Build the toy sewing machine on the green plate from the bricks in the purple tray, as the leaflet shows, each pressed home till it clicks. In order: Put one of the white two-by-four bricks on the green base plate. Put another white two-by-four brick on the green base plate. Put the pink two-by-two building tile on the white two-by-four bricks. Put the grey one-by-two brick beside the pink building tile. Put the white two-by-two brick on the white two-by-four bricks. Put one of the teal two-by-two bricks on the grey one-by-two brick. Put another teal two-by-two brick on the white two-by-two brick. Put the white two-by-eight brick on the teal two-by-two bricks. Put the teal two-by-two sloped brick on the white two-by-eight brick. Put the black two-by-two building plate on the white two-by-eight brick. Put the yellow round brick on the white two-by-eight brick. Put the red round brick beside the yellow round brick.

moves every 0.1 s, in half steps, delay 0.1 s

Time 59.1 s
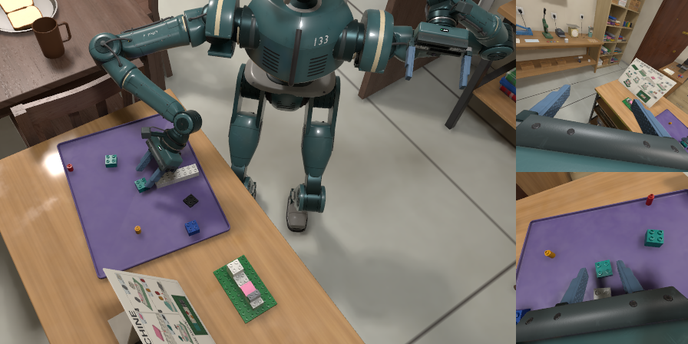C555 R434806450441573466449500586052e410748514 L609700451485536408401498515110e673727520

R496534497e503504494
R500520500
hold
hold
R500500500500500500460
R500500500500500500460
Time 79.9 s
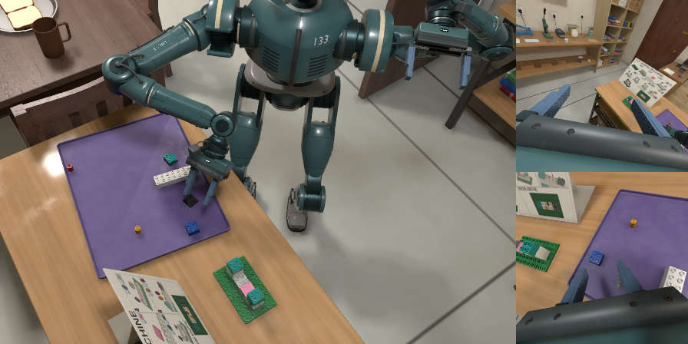C555 R473796430466574442414500551052e423744489 L609700451485536408401498515110e673727520

R468508558502536498500
R468508558502536500500e496492503
R470510559502538500500e498478498
R470510559502538500500e498472498
R470512557502536500500e498476500
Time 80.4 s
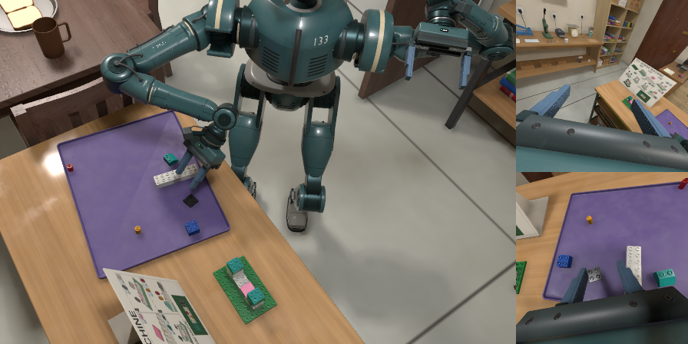C555 R464798446449575458437501578052e422743491 L609700451485536408401498515110e673727520

R475514553502532500500e498478500
R481520538502524500500e503482494
R489524521500516500500e503492494
R497516508e503502496
Re500502498
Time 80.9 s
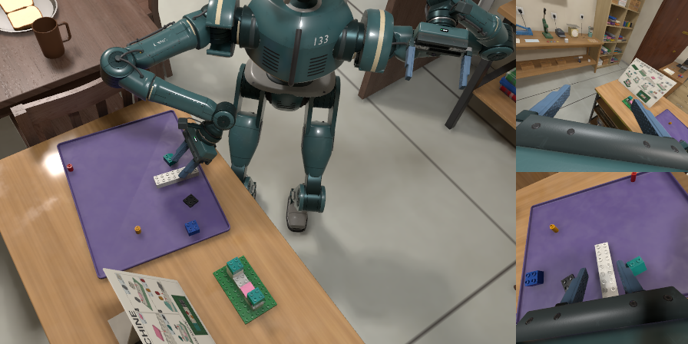C555 R458803458440575473459500591052e422738490 L609700451485536408401498515110e673727520

hold
hold
R488516496502500498500
R479534493
R484540496
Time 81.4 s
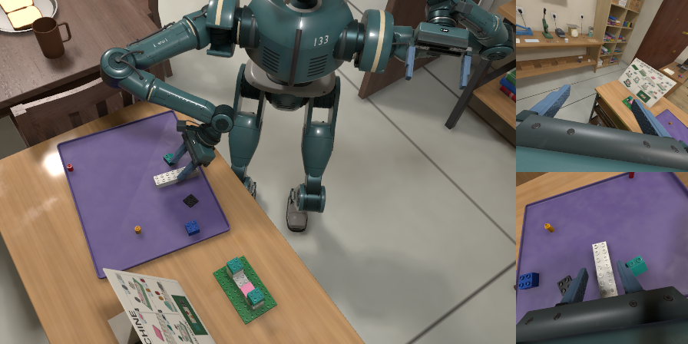C555 R456806458440576474460500592052e421739491 L610700451485536408401498515110e673727520

R496534497500498500500
R500520498
hold
hold
R502500500500500500460
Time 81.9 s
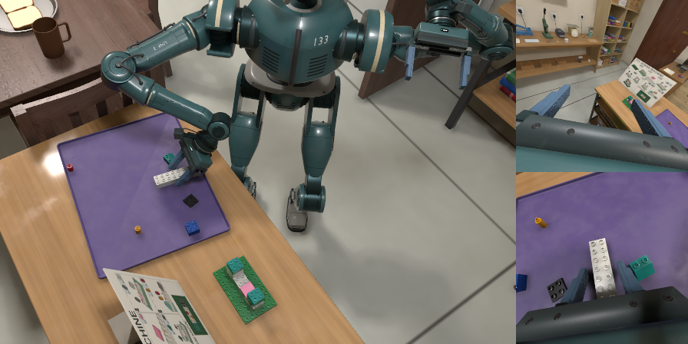C555 R455812457440576474459500591052e421742491 L609700451485536408401498515110e673727520

R502500500500500500460
R500500500500500500460
R500500500500500500460
R500500500
hold
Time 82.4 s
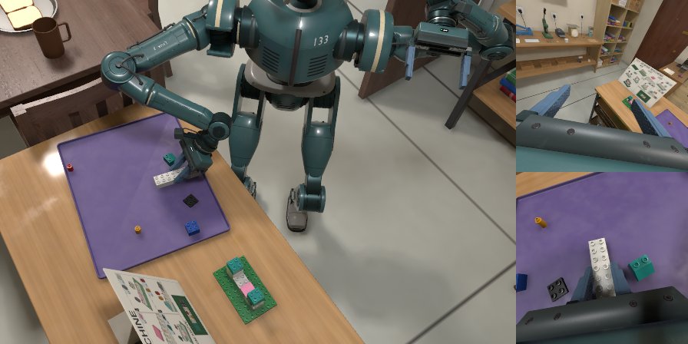C555 R455812457440576474459500591030e421742491 L609700451485536408401498515110e673727520

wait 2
R500480498500498500500
R505460491500492500500
R516458470500480500500
R527468449500470500500
R535474438500464500500
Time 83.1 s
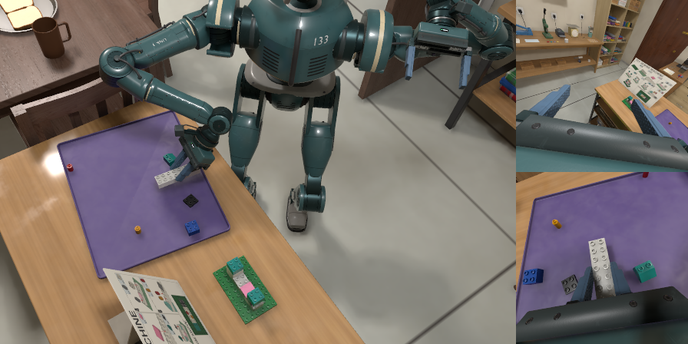C555 R458805453443576468450499587030e421739492 L609700451485536408401498515110e673727520

R537478436500464500500e517478482
R539480435498464500500e517480482
R539482435498462500500e512484487
R539482435500462500500e510484489
R539484435500462500500e514486488
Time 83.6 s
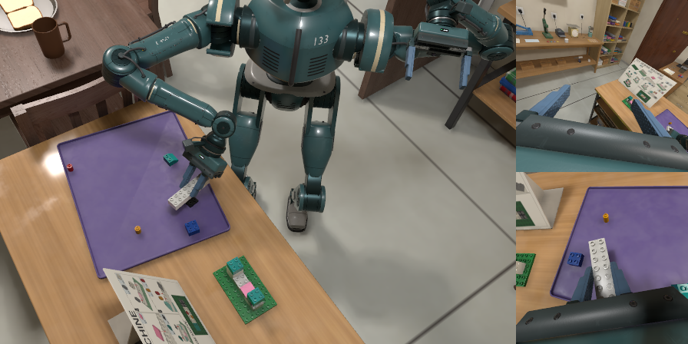C555 R468799435458576450423499564030e424734487 L609700451485536408401498515110e673727520

R541484435498462500500
R541484437498462500500
R541484437500464498500
R541486437500464498500
R541488437498462500500e514490488
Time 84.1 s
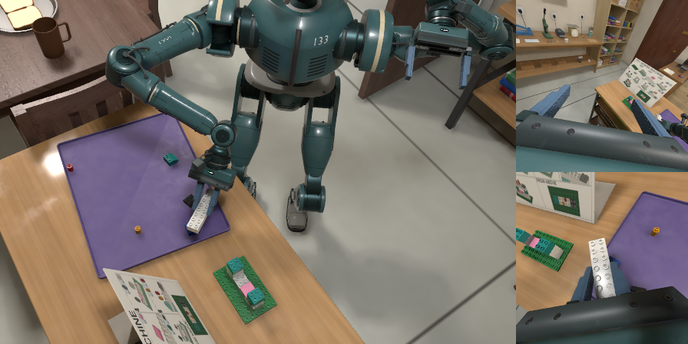C555 R479795417478576439406499534030e428731484 L609700451485536408401498515110e673727520

R541488437498462500500
R541488437500464500500
R542490439500464500500
R540490439500462500500
R540490439500462498500
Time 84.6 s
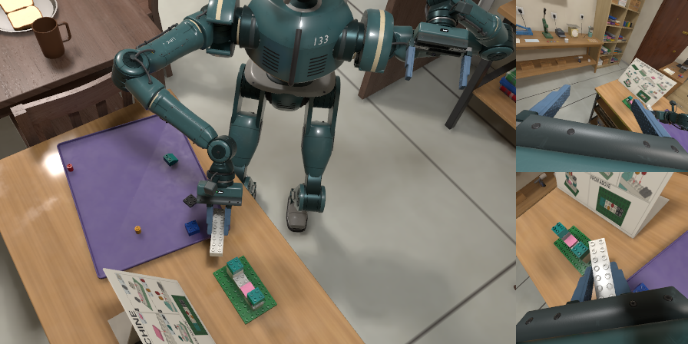C555 R491792400500576435400499499030e433729480 L609700451485536408401498515110e673727520

R542492441500462498500e529498478
R542494441498464500500e533498476
R540494439498464500500
R540496441500464500500
R538500443500464500500
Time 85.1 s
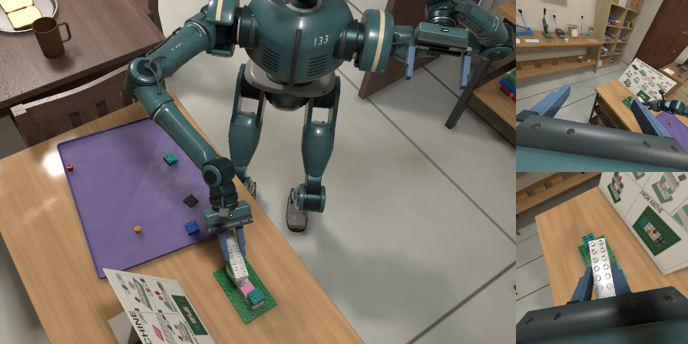C555 R502790383523576439407499464030e442730473 L609700451486536408401498515110e673727520

R535506448500466500500
R525518467500476500500
R512526485500488500500
R503518494
R500506498498498500500
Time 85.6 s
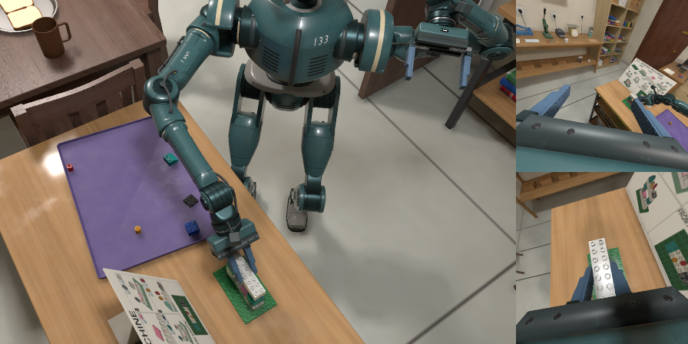C555 R509793373535576446417499445030e452738467 L609700451486536408401498515110e673727520

hold
hold
R498506500502500498500
R498510498
R498510498
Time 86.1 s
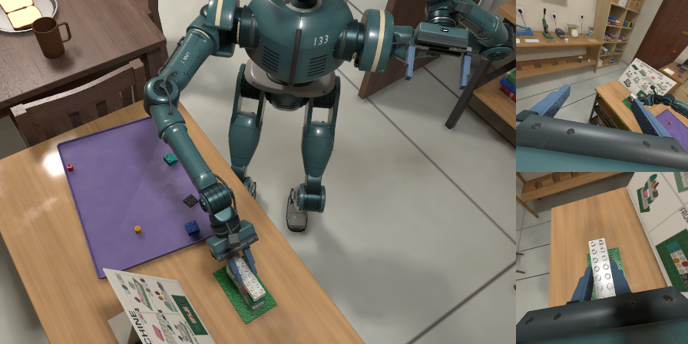C555 R509795373537576446417500444030e452739467 L609700451485536408401498515110e673727520

R500508500
R500508500
R500508500
R500512500502500500500
R500520500
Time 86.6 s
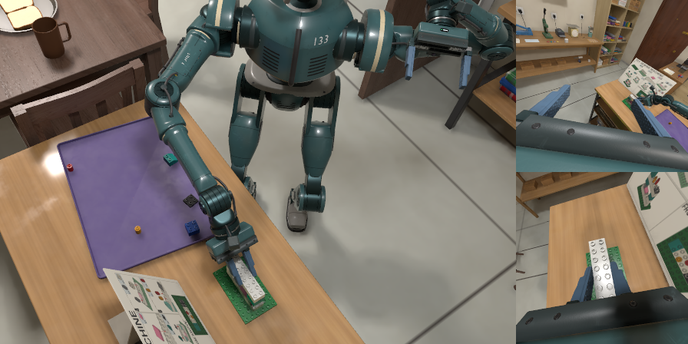C555 R509796373536576446417500444030e453741467 L609700451485536408401498515110e673727520

R500526500502500502500
R500532500504500503500
R500538500
R500542500505500505500
hold
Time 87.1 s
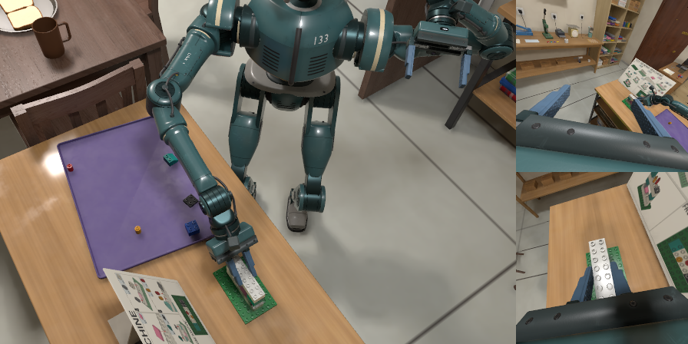C555 R509796373537576446417500444030e453741467 L609699452485536408401498515110e673727520

hold
R500524500504500503500
R500506500502500500500
R500496500
R500490500500500500500
R500488500
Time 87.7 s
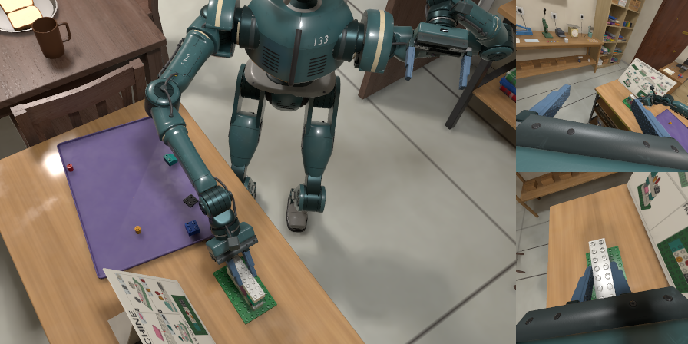C555 R509796373536576446417500444030e453741467 L609700451485536408401498515110e673727520

R500494500
hold
hold
R500502500
R502504500
R502506500
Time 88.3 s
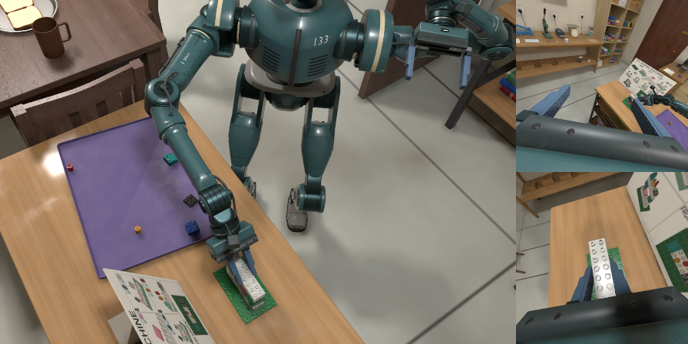C555 R509795373536576446417500444030e453740467 L609700451485536408401498515110e673727520

R500506502
R500508502
R500510500
R500512500
R500518500502500502500
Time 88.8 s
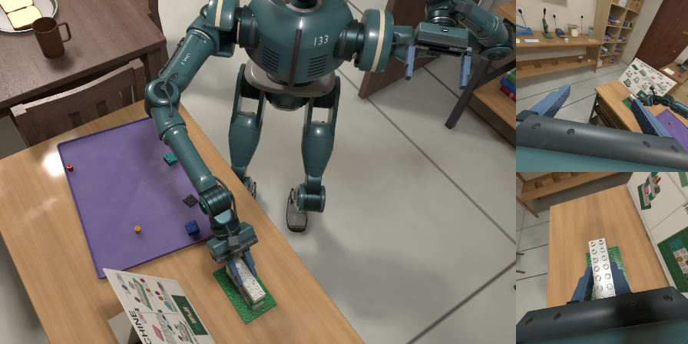C555 R509796373537576446417500444030e453741467 L609700451485536408401498515110e673727520

R500524500504500503500
R500530500506500503500
R500536500
R500540500506500503500
hold
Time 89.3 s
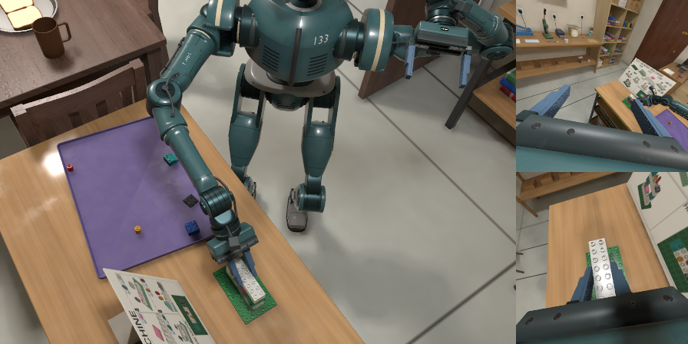C555 R509797373536576446417500444030e454742466 L609700452485536408401498515110e673727520

hold
hold
R500518500504500501500
R500506500500500500511
R500502500
R502498500500500498500
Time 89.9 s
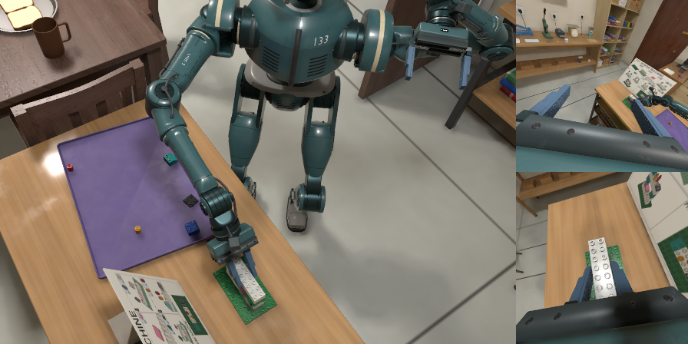C555 R509798373536576446417499444038e453742467 L609700451485536408401498515110e673727520

hold
R500496500
R500480500
R500462500
R500470500
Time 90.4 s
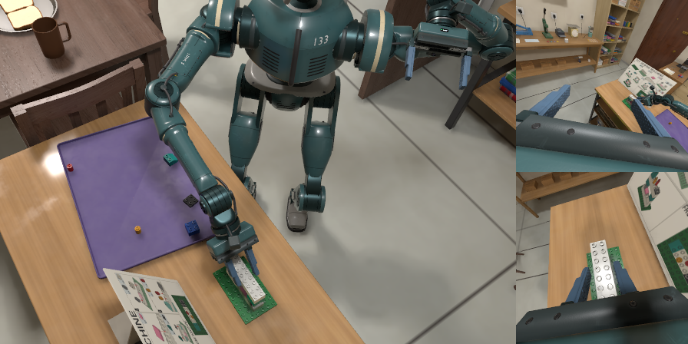C555 R509794373537576446417500444041e453741467 L609700451485536408401498515110e673727520

hold
R500500500
R500500500500500500472
hold
R500500500
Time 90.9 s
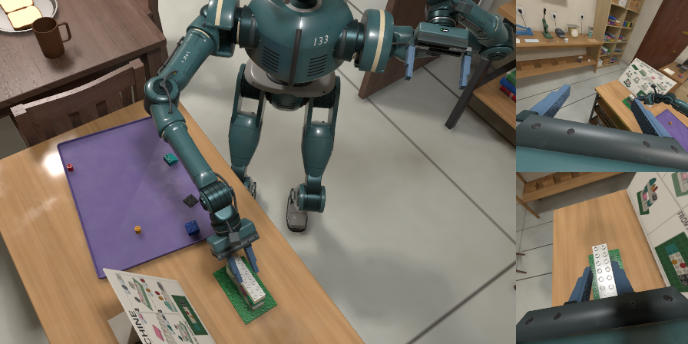C555 R509792373536576446417500444030e452739467 L609700451485536408401498515110e673727520

hold
hold
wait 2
R500506500
R500514500
R500522500502500502500
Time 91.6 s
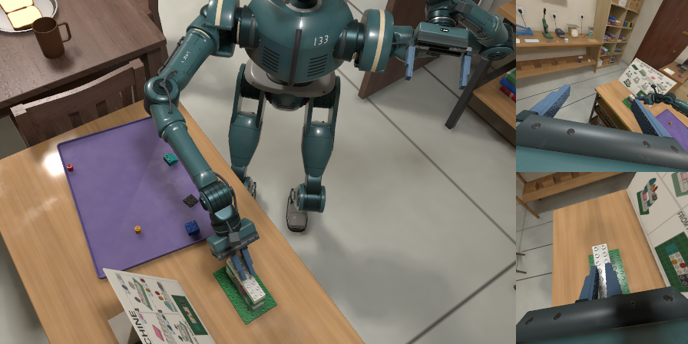C555 R509792373536576446417500444013e452739467 L609700451485536408401498515110e673727520

R498526502504500503500
R497532504506500503500
R497544504508500503500
R497548506507500505500
hold
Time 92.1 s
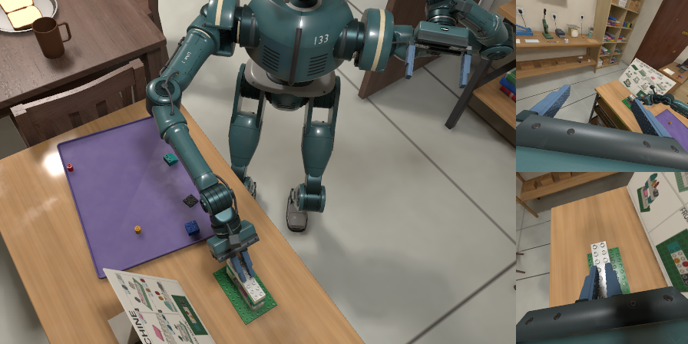C555 R509794373536576446417500444013e454740466 L610699452485536408401498515110e673727520

hold
hold
R498524502506500501500
R500500500502498498539
R499480504
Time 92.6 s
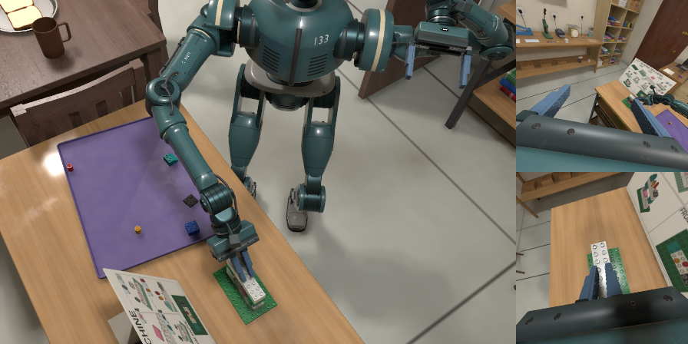C555 R509794373536576446417500444013e453740467 L610700451485536408401498515110e673727520

R494464511500494500500e487474506
R481464534500482500500
R468482558500470500500
R460496571500464500500
R460502575500462500500
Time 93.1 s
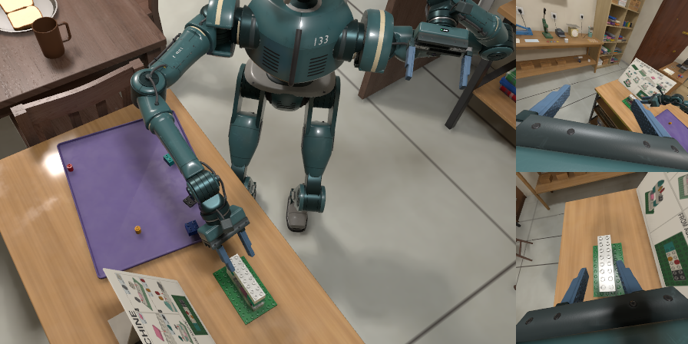C555 R504788382545576452427500432052e444737471 L609700451485536408401498515110e673727520

R460502575500462500500
R458506575500462500500
R458506575500462500500
R460508575500462500500
R459508577500462500500
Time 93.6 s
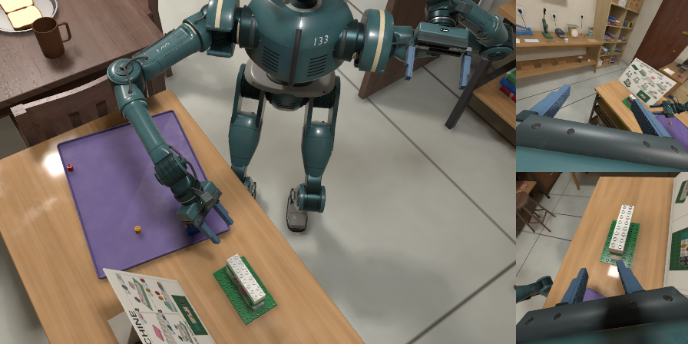C555 R493789402558576470455500411052e428742484 L609700451485536408401498515110e673727520

R457510577500462500500
R455510577500464500500
R455510577500464500500
R457512577500462500500
R458510575500462500500
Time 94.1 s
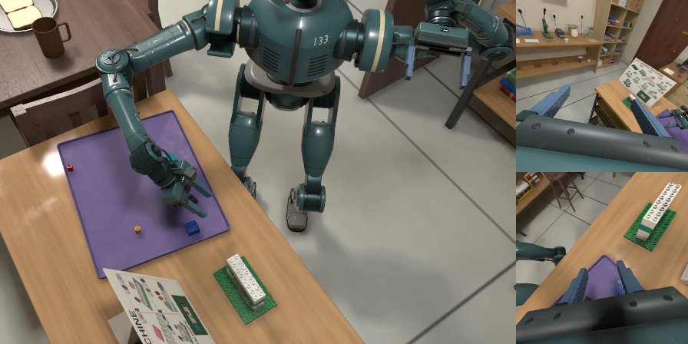C555 R481791423565576491487500401052e418745496 L609700451485536408401498515110e673727520

R456512575502462500500e481496534
R453512576502462500500
R455512577500464500500
R456514575500464500500
R454514575502462500500
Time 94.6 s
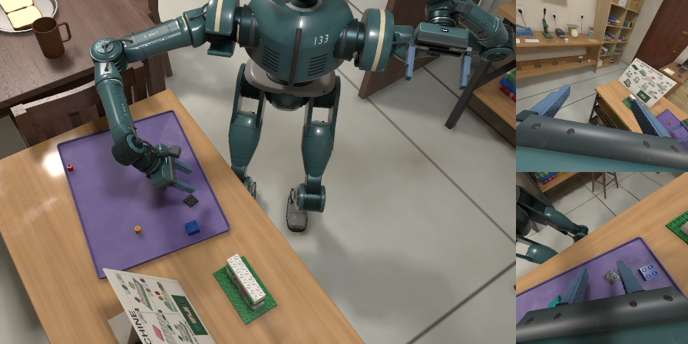C555 R469794444564576514522499402052e412745506 L609700451485536408401498515110e673727519

R454514575502462500500
R454516575500464500500
R454516575500464502500
R454518571500464502500
R459520563502468500500
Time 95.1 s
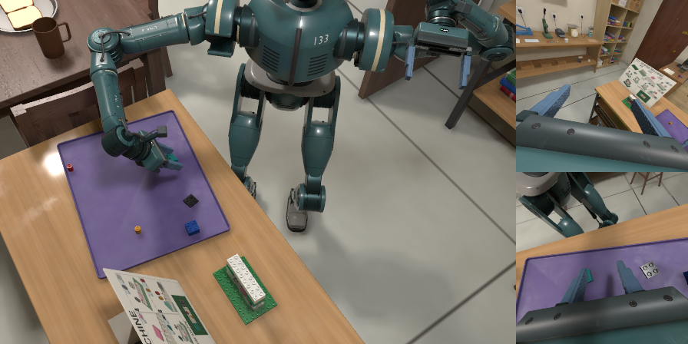C555 R456798464555576535554500416052e409745516 L609700451485536408401498515110e673727519

R470524544502478500500
R483526524500486500500
R492516511
hold
hold
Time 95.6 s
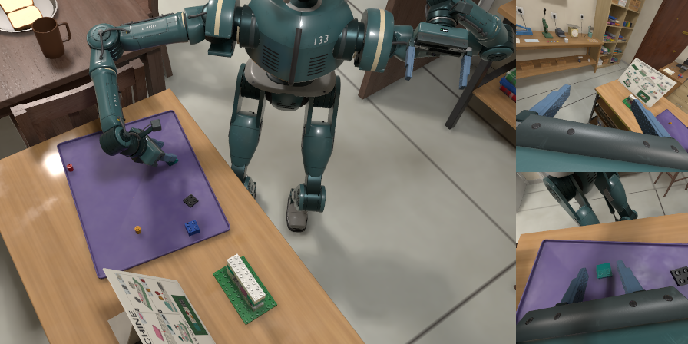C555 R450803473549575544567500425052e408745521 L609700451485536408401498515110e673727519

hold
R507520505500500502500
R515538512
R511542510
R502536502500502500500
R500522500
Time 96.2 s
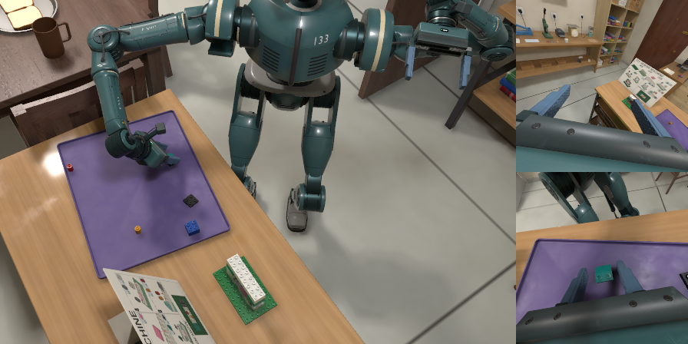C555 R452809475549576544567500425052e408747521 L609700451485536408401498515110e673727519

hold
hold
R500500500500500500460
R500500500500500500460
R500500500500500500460
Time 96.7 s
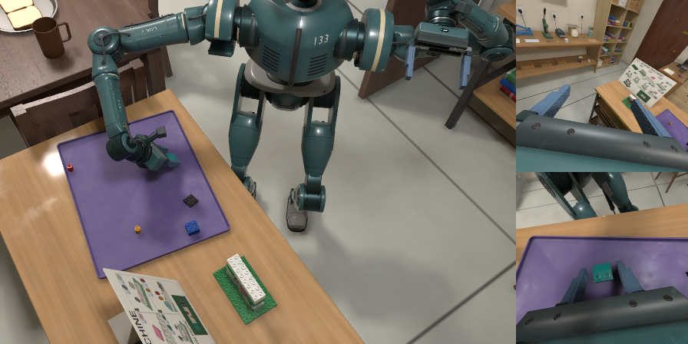C555 R452812475549576543566500425048e408748520 L609700451485536408401498515110e673727519

R500500500500500500461
hold
hold
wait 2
R503478496500502500500
R508460489500506500500
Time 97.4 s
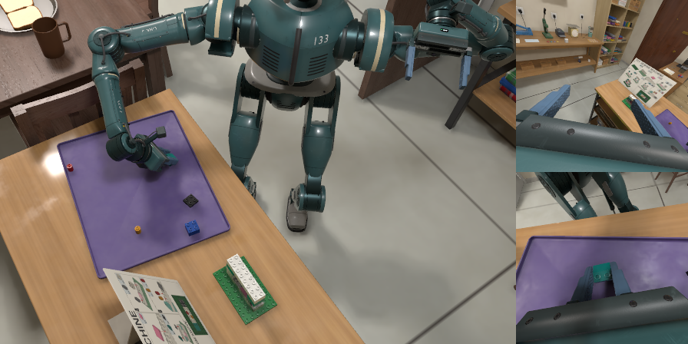C555 R452812475549576543566500425030e408748520 L609700451485536408401498515110e673727519

R521458464500518500500e502488486
R536464440502530500500e506490471
R544470427500536500500
R547474424500536498500
R547476422500536498500
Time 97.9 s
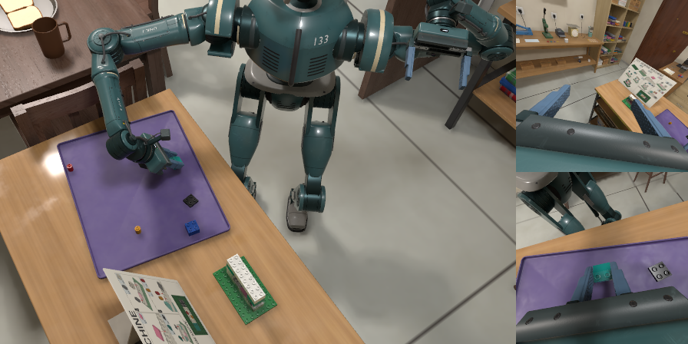C555 R459803463556576533550501413030e409745516 L609700451485536408401498515110e673727520

R547478420498536500500
R547478420498538500500
R547480422500538500500
R545480421500536500500
R545482419498536500500
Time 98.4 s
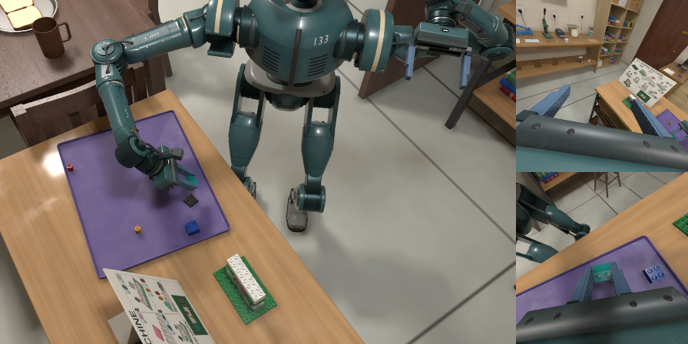C555 R472797441564576512517501401030e413746505 L609700451485536408401498515110e673727520

R545482419498536500500
R545484421500536498500e524490459
R543484421500536500500
R543484419500538500500
R543486419500538500500
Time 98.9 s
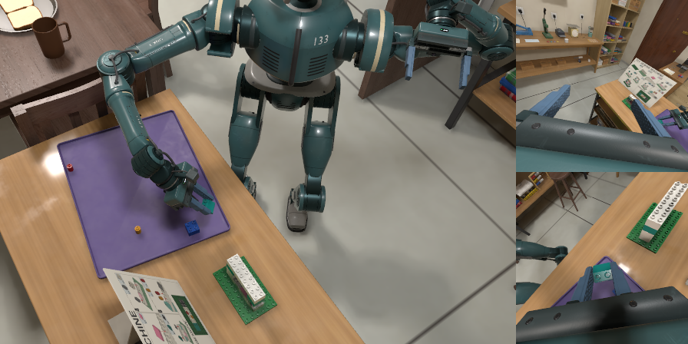C555 R485792419565576490483501401030e420745493 L609700451486536408401498515110e673727520

R543486421498536500500
R543486421498536500500
R543488421500536500500
R541488421500536500500
R541488421500538502500
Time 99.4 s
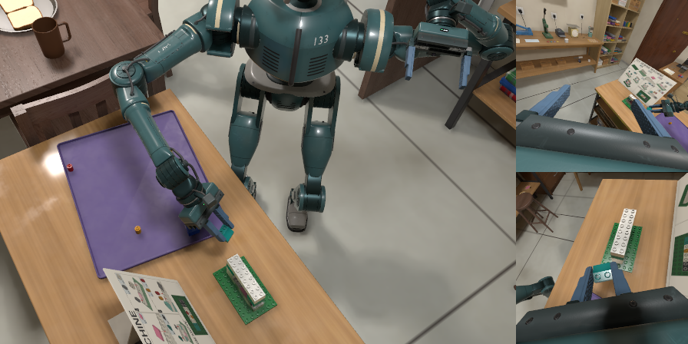C555 R497788397558575468451501413030e431742481 L609700451486536408401498515110e673727520

R541492421500538502500
R541494421500536500500
R539496422500536500500
R536502430500534502500
R524514453498522502500
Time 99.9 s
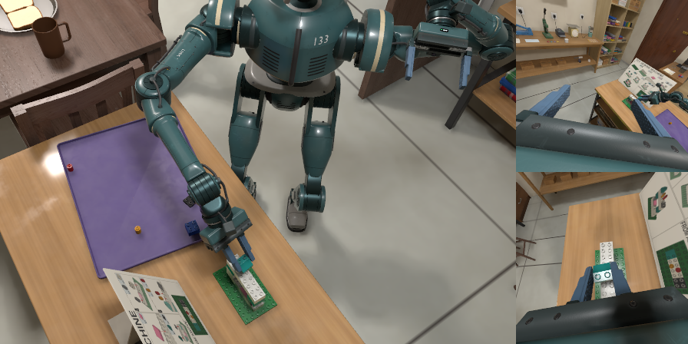C555 R508785375543576451424501435030e449738468 L609700451486536408401498515110e673727520

R509526475498512502500
R499522490
hold
hold
hold
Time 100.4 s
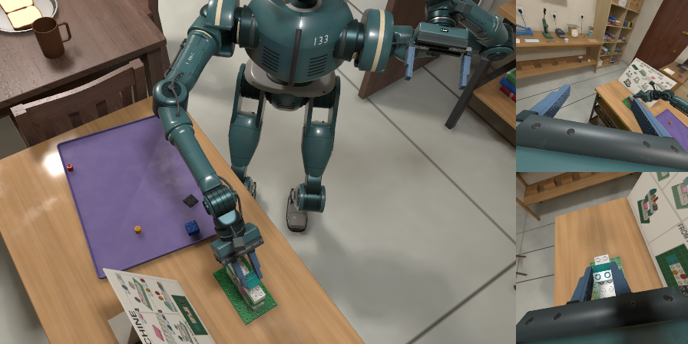C555 R512789368537575445417500444030e458739465 L609700451485536408401498515110e673727520

R510504483502502500500
R520510470502502502500
R521512477
R510508485
R503508494
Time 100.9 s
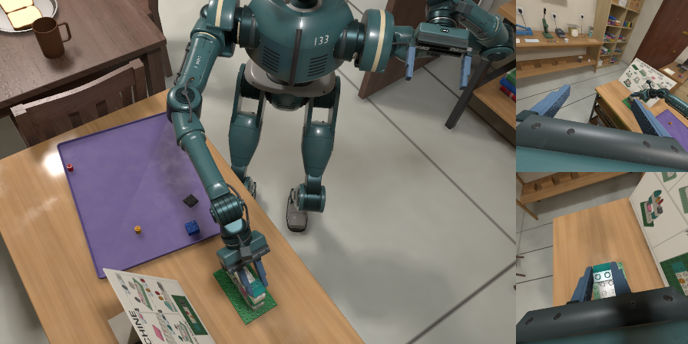C555 R515790363535576446417499445030e466741462 L610700451485536408401498515110e673727520

R502508498
R500506500
R498508500
R498514500
R498520500502500500500
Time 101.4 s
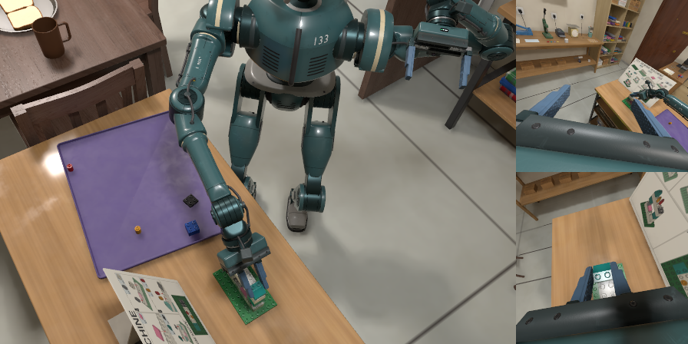C555 R516791363536576445417499445030e468742462 L609700451485536408401498515110e673727520

R498528500504500501500
R500534500506500503500
hold
R498536502
hold
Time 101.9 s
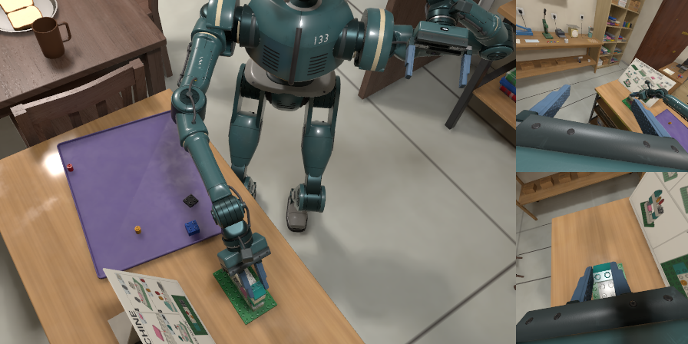C555 R516792363535576445417499445030e469742462 L610700452485536408401498515110e673727520

hold
R500518502504500501500
R500502502502500498500
R500496502
R496490503
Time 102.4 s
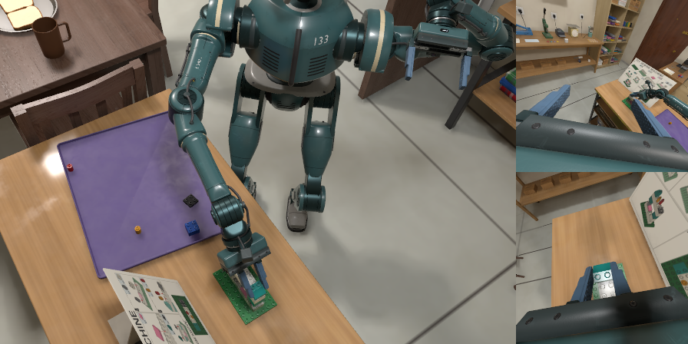C555 R516792363536576445417500445030e468742462 L609700451485536408401498515110e673727520

R485484518
R475486535500498500500e435474516
R480492528500498498500
hold
R502500500500500500500
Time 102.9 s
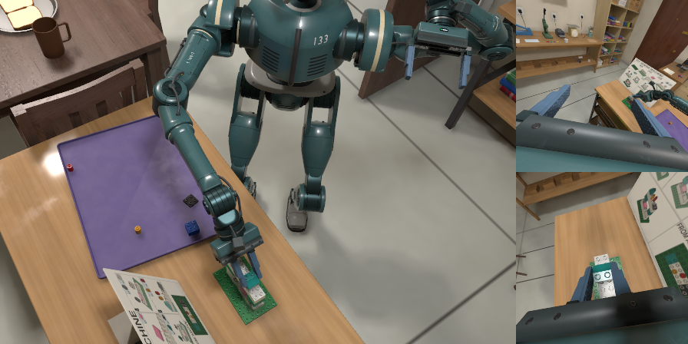C555 R512789368537576446417501444030e458738465 L609700451485536408401498515110e673727520

hold
hold
hold
hold
R510504483
R520508468500500502500
